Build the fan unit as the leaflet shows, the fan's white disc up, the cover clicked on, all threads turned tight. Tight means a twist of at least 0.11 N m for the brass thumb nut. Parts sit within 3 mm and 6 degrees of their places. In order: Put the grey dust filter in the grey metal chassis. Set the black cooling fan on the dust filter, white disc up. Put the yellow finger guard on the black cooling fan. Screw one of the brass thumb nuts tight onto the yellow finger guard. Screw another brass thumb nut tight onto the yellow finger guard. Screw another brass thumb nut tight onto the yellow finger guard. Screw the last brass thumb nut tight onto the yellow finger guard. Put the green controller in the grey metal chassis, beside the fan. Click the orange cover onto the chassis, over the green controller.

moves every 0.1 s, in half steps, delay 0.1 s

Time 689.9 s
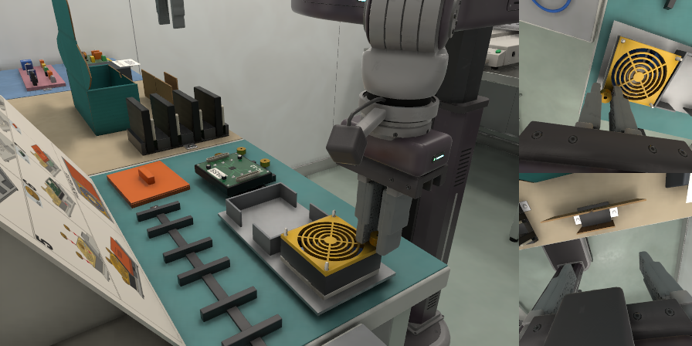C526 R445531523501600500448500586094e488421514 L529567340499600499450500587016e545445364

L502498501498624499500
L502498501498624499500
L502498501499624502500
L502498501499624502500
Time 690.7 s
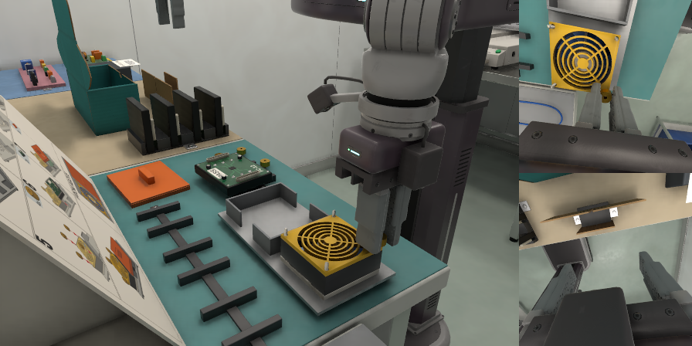C526 R445531523501600500448500586094e488421514 L529567341499600500595501530016e545446364

L501498498497624501500
L501498498497626501500
L499498497497626501500
L499498497497624501500
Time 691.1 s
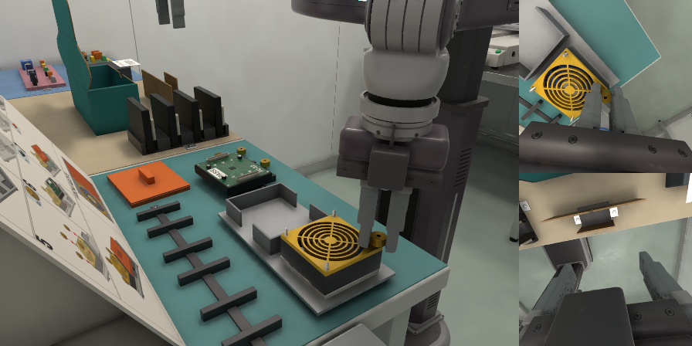C526 R445531523501600500448500586094e488421514 L530567341499600500583501444016e545446365

L499498497497624501500
L500498500497624501500
L498498499497626501500
L498498499497626501500
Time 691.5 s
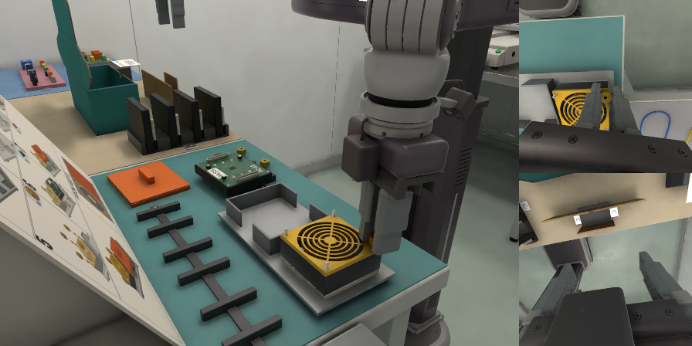C526 R445531522501600500448500586094e488421514 L530567340499600500508500400016e545446365

L500498500497624501500
L499498502497624501500
L499498502497624501500
L499498502497626501500
